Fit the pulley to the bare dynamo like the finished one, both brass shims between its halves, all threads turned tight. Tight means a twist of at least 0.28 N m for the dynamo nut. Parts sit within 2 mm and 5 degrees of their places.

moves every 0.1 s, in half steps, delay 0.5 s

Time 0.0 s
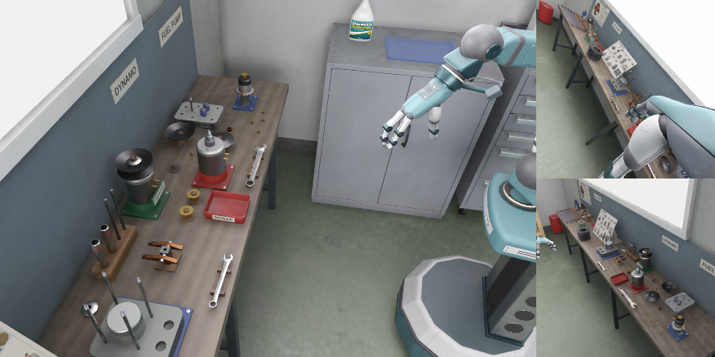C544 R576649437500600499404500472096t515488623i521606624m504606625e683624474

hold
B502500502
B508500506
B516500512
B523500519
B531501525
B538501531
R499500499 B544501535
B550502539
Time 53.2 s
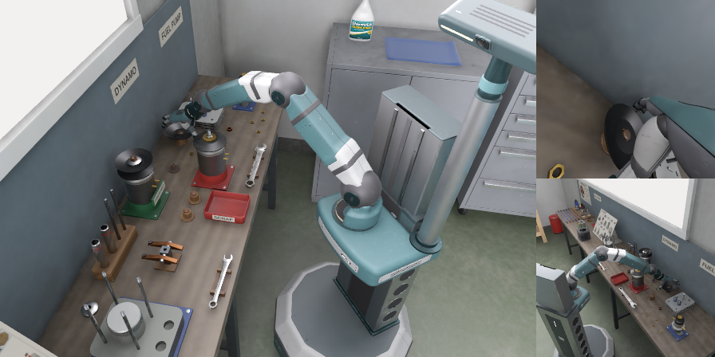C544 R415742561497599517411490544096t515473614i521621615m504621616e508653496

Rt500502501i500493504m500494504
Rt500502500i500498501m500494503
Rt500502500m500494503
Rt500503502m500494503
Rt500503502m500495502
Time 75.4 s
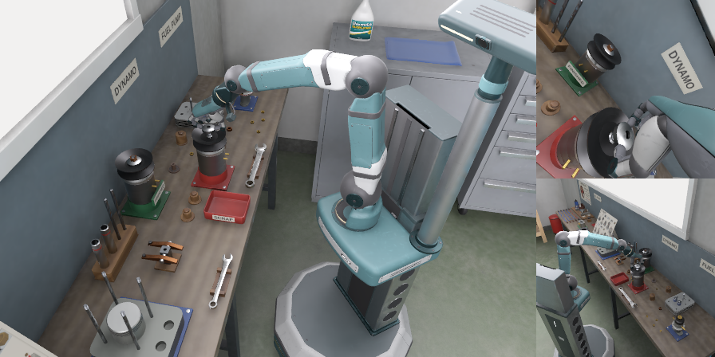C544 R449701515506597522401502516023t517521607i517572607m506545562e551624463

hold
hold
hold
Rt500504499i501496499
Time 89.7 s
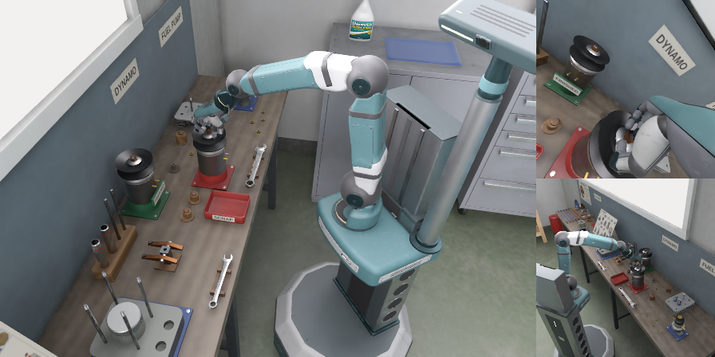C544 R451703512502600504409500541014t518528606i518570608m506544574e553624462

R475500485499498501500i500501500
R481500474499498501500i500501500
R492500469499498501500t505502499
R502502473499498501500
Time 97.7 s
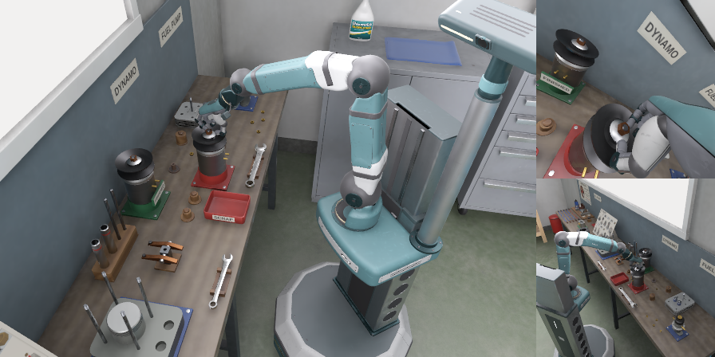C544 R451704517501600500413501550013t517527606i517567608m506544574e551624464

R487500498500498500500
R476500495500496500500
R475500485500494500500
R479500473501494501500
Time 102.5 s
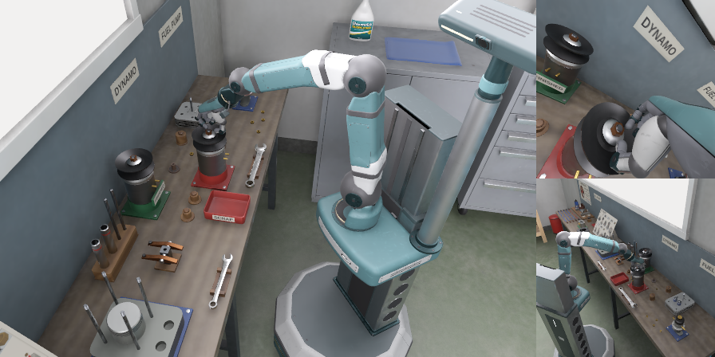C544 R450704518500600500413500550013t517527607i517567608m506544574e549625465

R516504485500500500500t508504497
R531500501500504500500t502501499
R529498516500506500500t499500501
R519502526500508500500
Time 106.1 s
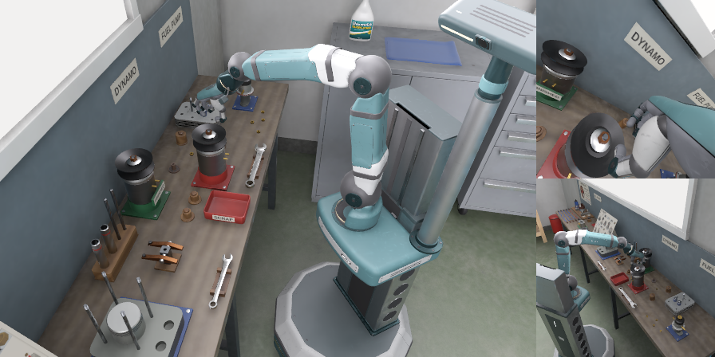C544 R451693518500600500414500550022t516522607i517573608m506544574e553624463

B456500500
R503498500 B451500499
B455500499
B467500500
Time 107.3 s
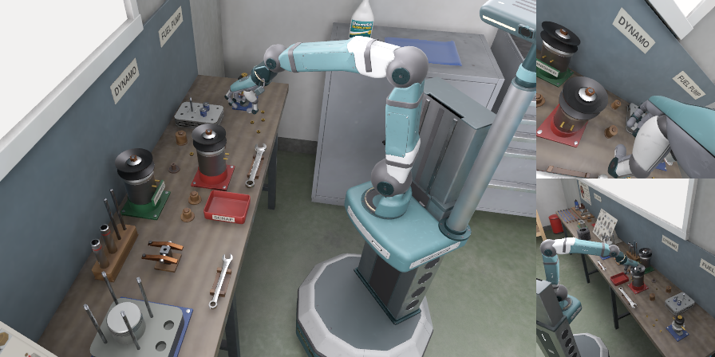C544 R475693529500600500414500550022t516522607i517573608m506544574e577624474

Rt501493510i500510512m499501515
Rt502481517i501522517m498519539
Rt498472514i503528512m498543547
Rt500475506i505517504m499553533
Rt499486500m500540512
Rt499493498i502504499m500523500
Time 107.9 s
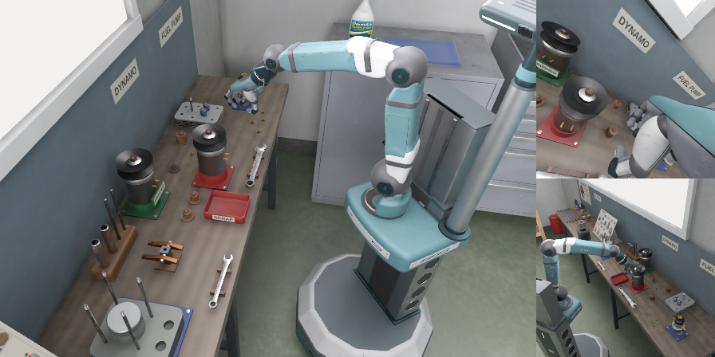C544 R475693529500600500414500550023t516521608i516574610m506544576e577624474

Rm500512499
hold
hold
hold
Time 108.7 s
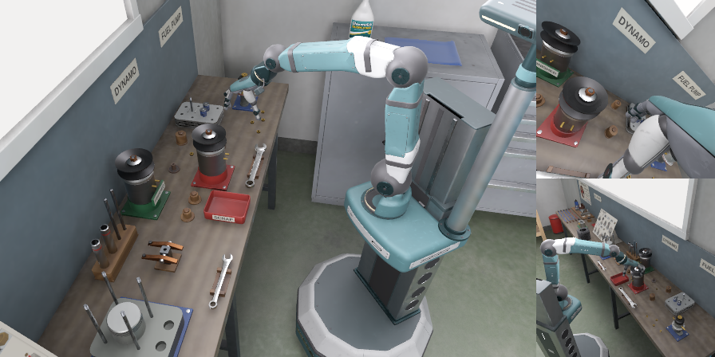C544 R475693529500600500414500550096t515487623i521606624m504606625e577624474

R521546496510502516500t500513500i500490500m500488500
R521554496511502517500t500514500i500489500m500488500
R520568495510500516500i500489500m500488500
R518582496507500510500t500503500i500495500m500493500
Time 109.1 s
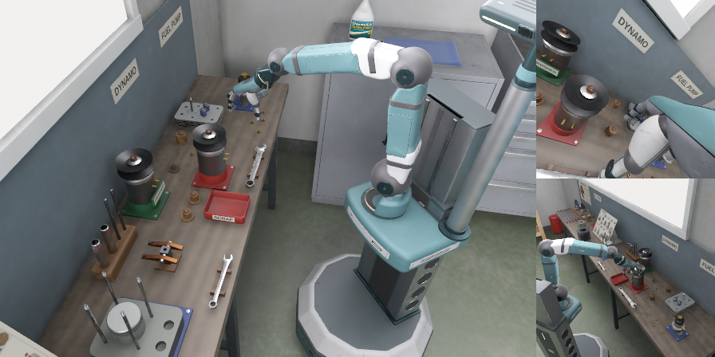C544 R478696529496600502414495551074t515503625i521591626m504595626e581624472

R516594499499502496500t500502500i500495500m500495500
R510596502490502484500t500500499m500499500
R504584501486500480500t500505499i500494499m500498499
R500566500488500481500t500501500i500498500m500499500
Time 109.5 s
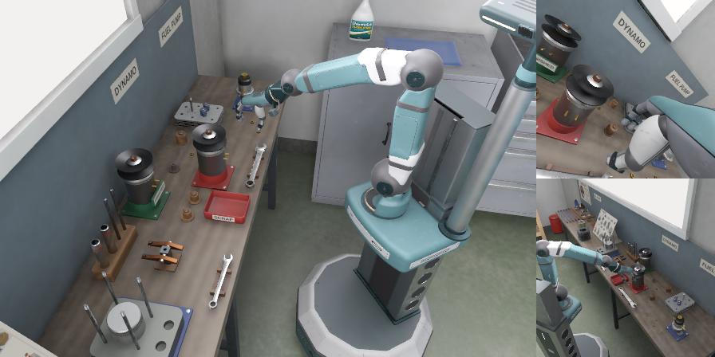C544 R482708528484598510416481551046t515518624i521578626m504580625e584624470

R500550500490500484500t500504500i500497500m500498500
R499536501493500490500t500499500i500502500
R500518500497500494500t500499500
R500506500
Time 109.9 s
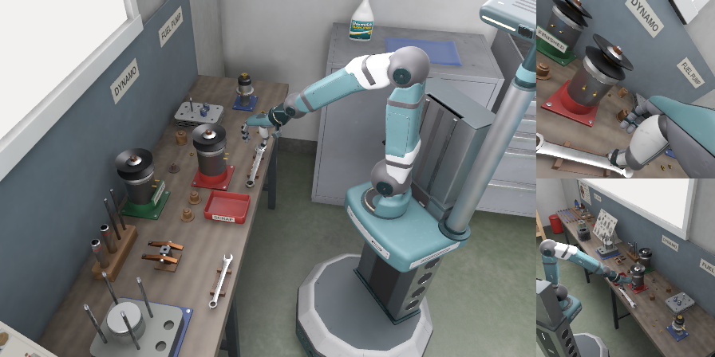C544 R484727528492600505415490552039t516520624i521572626m504575625e575624476

R500500500
hold
R500502500
R500512500
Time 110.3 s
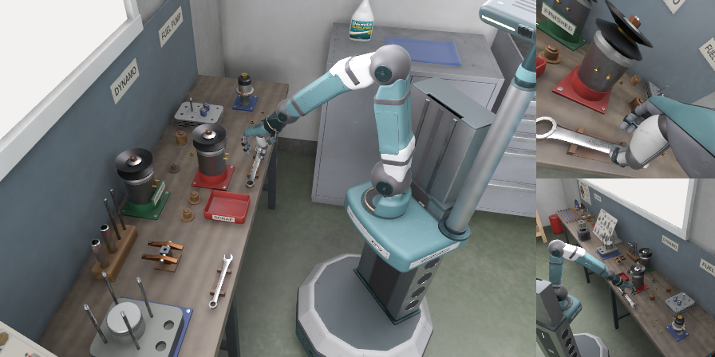C544 R485736527500600500415500553036t515521624i521572625m504574625e568626480

R500524500
R500530500
R501528499
R501522499
R500516500
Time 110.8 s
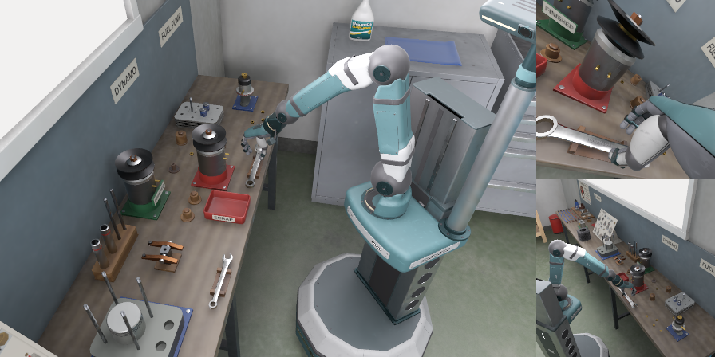C544 R485737527500600500415500553037t515521624i521573625m504573625e567626480

R500510500
hold
R500500500
Rt500504500i500495500m500495500
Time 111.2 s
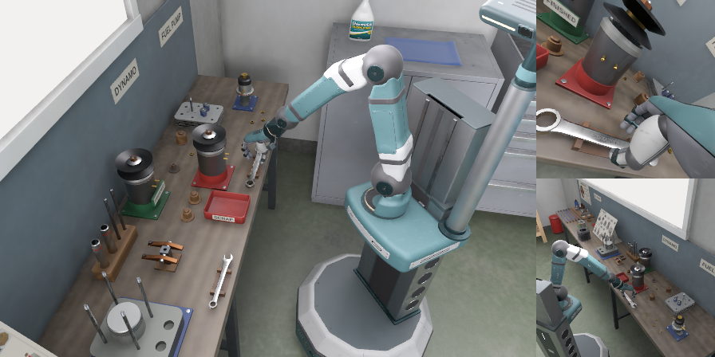C544 R485742527500600500415500553037t515521624i521573625m504573625e564627483

hold
Ri500495500m500495500
Rt500503500i500495500m500495500
Rt500503500i500495500m500495500
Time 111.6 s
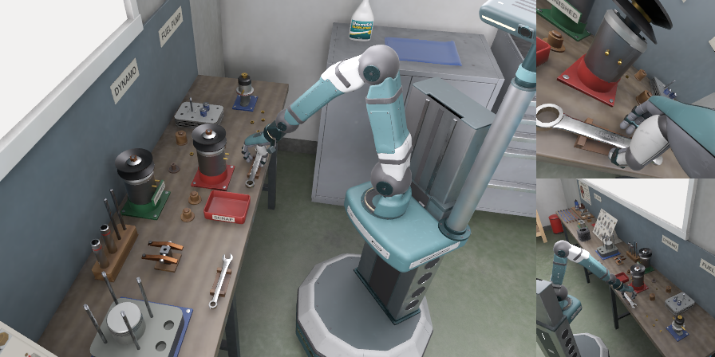C544 R485744527500600500415500553037t515521624i521573625m504573625e563628483

Rt500503500i500495500m500495500
Rt500498500i500495500m499500500
Ri500495500
Ri500495500m500501500
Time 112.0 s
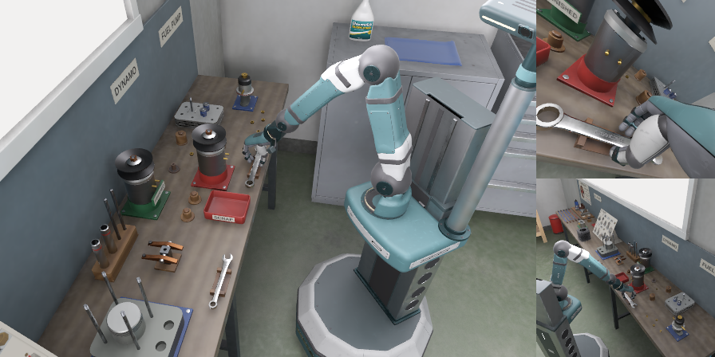C544 R485744527500600500415500553028t516524624i521567625m504567625e563628483

Ri500495500
Ri500495500
Rt500501500i500498500m500499500
Rt500506499i500497498m500497499
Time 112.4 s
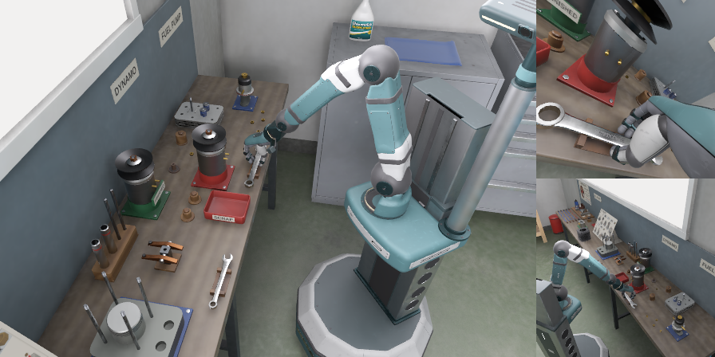C544 R485744527500600500415500553024t515524624i521561625m504566626e563628483

Rt500509499i500496498
hold
Rt501509498i500494498m500497499
Rt501509498i499493498
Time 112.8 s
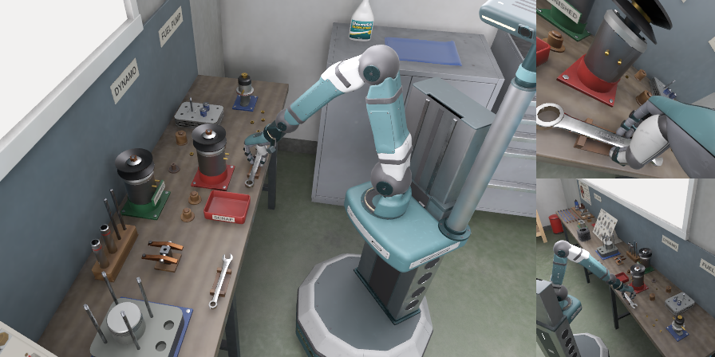C544 R485744527500600500415500553023t515523624i521556626m504566626e563628483

hold
Rt501510498i499491497m500496499
Rt501508499i500493498m500497499
Rt500503500i500498500m500499500
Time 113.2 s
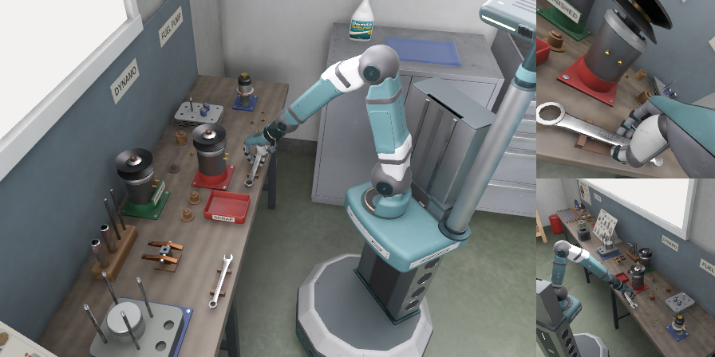C544 R485744527500600500415500553019t515526624i521556625m504564625e563628483

Rt500499500i500502500m500502500
Rt500497500i500504500m500504500
Rt500495500i500505500m500506500
Rt500495499i500513499m500505500
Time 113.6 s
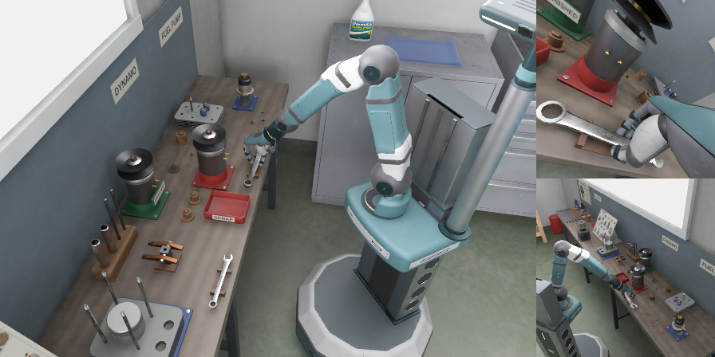C544 R485744527500600500415500553018t515526624i521556626m504563625e563628483

Rt500499500i500511500
Rt500502500m500502500
hold
R499500499506490497500
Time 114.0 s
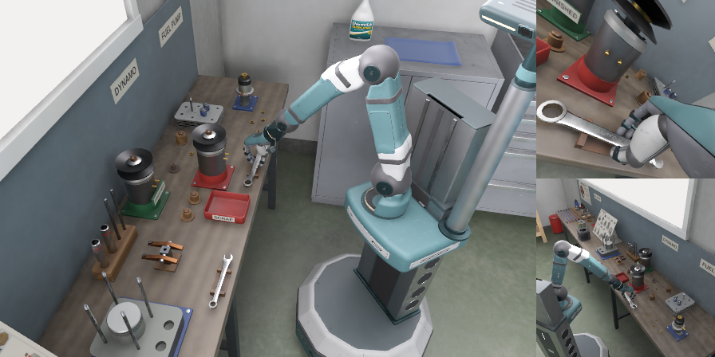C544 R485744527500600500415500553027t515522624i521561626m504568625e563628483

R499500499513480493500
R499500499516474493500
R499500496517474492500
R500502494517474492500
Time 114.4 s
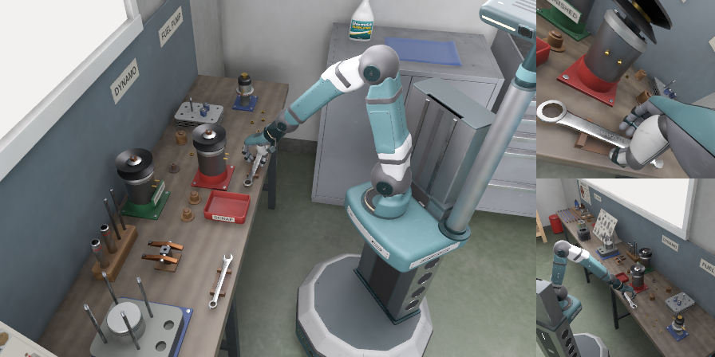C544 R485744527500600500415500553033t515522624i521570626m504570625e563628483

R501502496517476495500
R500500497516480496500
R500500497511484497500
R500500497506490497500
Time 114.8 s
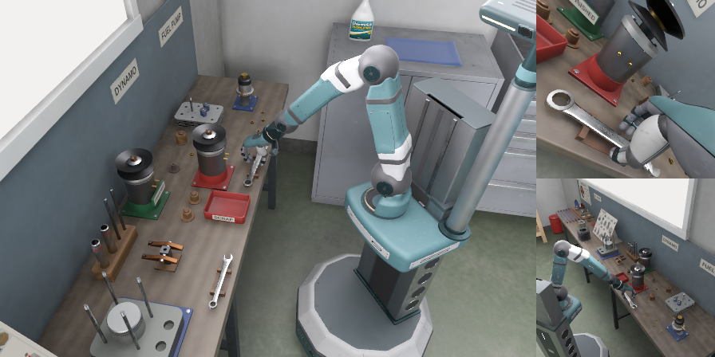C544 R485744527505599513406500535032t515523624i521570626m504570625e563628483

hold
hold
Rt500506500i500494500m500495500
hold
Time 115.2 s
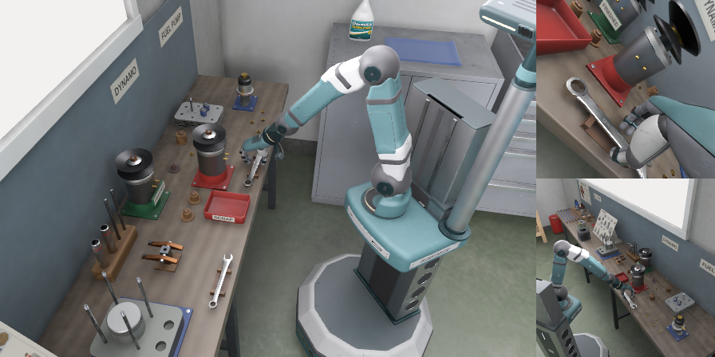C544 R485744527505597523402500522032t515523624i521570626m504570625e563627482

Ri500493500m500495500
Rt500499500i500493500m500495500
Rt500499500i500494500m500495500
Ri500493499m500495500
Ri500498499m500495500
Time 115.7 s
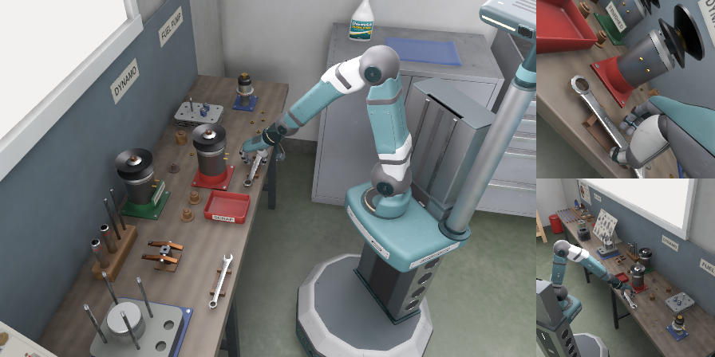C544 R485744527505597524402500520027t515526624i521568626m504568625e563627482

Rm500495500
Rm500495500
Rt501505499i500498499m500500499
Rt501511498i500494499m500499499
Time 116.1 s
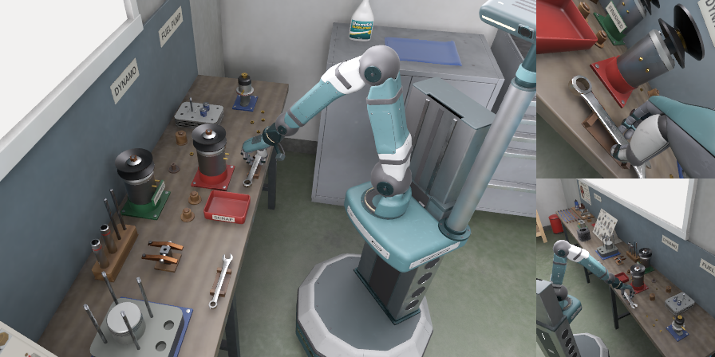C544 R485744527505597524402500520019t515527624i521560626m504562625e563627482

Rt501516496i499491498m500497498
Rt501516496i499491497m501495498
Rt501516496i499489496m501494497
hold
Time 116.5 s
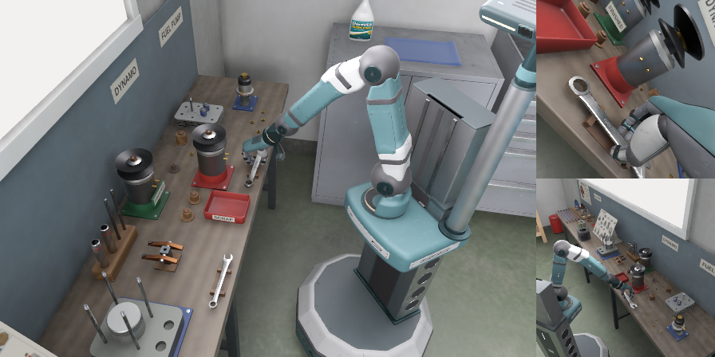C544 R485744527505597524402500520018t515525625i521559625m504558626e563627482

Rm500494498
hold
hold
R499500501496506501500
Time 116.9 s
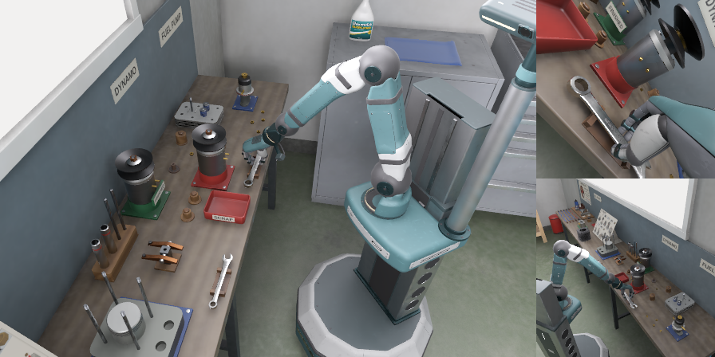C544 R485744527505597524402500520015t515528624i521558625m504559625e563627482

R499500501491512503500
R500500503489516503500
R500500503487518504500
R500500503486522505500
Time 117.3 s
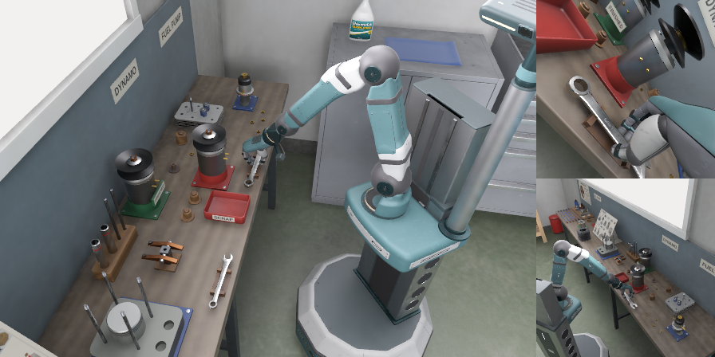C544 R485744527505597524402500520015t515528624i521558625m504558625e563627482

R501500504484526507500
R501500504484526507500
R501500504484526507500
R501500504487522507500
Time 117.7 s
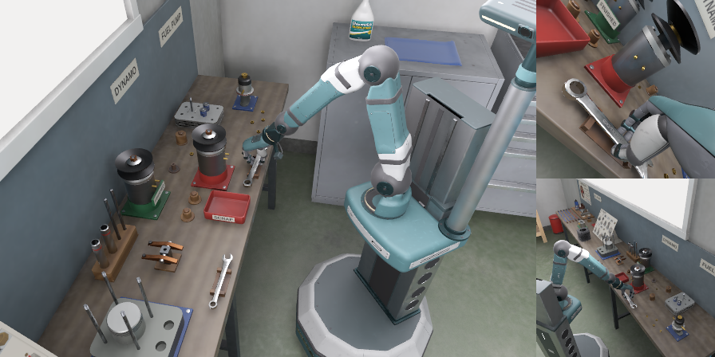C544 R485744527505599516405500531015t514528625i521557625m504558625e562628483

R501500501490518507500t504516496i499491497
R501500501491514505500
R501500501494510503500
hold
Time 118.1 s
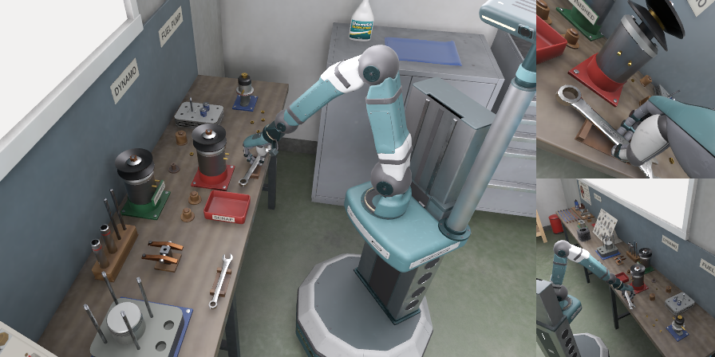C544 R485744527502600505411500546015t514528624i521557625m504558625e562628483

hold
R500484500
R500464500
R500444497
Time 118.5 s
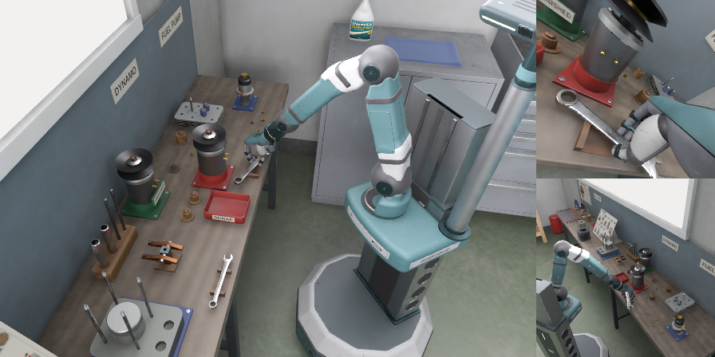C544 R485744528498600497418500557015t515528625i521558626m504558625e563628484

R497428494499500501500
R493414487
R491406476497498503500
R482404461497494503500t500516496i500489496
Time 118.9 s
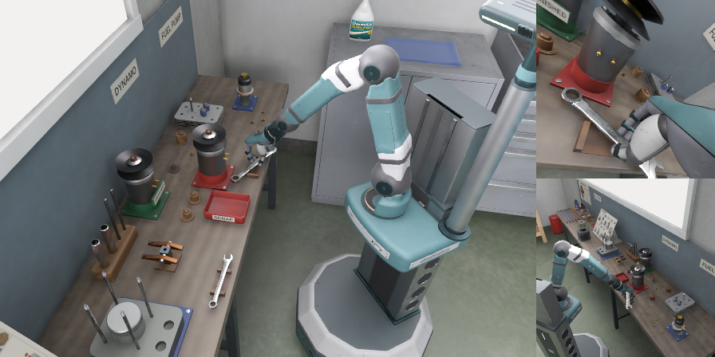C544 R485742528498600496419501558015t516528625i521558626m504558625e565627482

R474408450499490501500
R464416440497488500500
R456424434496486501500
R446436430497484503500
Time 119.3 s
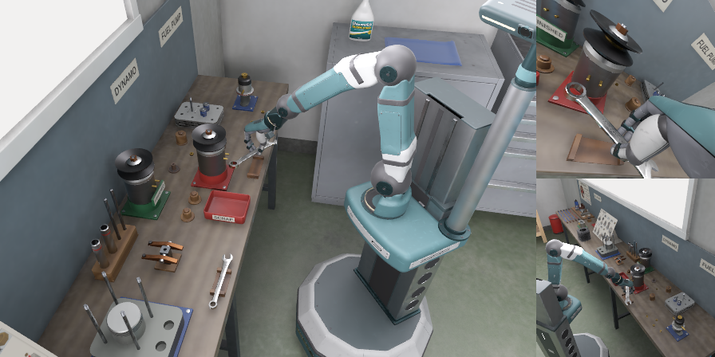C544 R484725526497600496419500558015t516528625i521558626m504558626e576624475

R438446424497482503500
R429456424496482501500
R422466428496484501500
R418478432496486501500
